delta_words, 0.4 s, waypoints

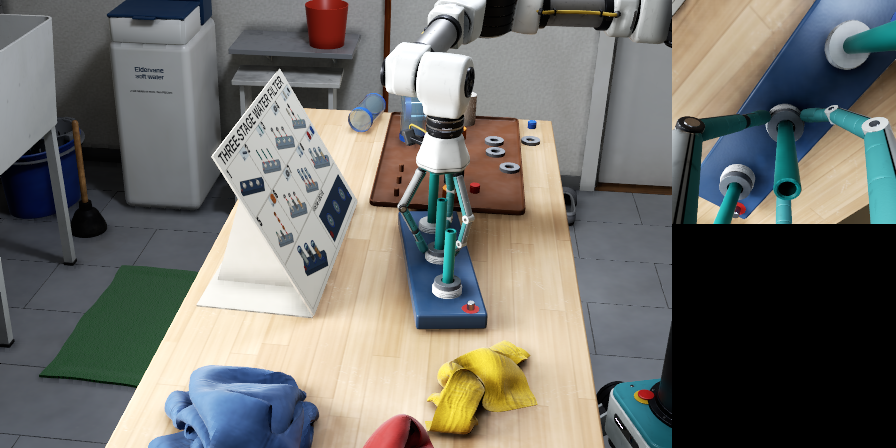R 174 768 1422, 1 100 0, 99 0 15, 40, tips 0 -24 200, 24 14 199, -24 13 200. Base. Camera 1642, 0 46 89, 100 0 0

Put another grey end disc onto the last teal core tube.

R right 2 up 99 away 7 open 13t500492500i505502500m496503500 B500500500
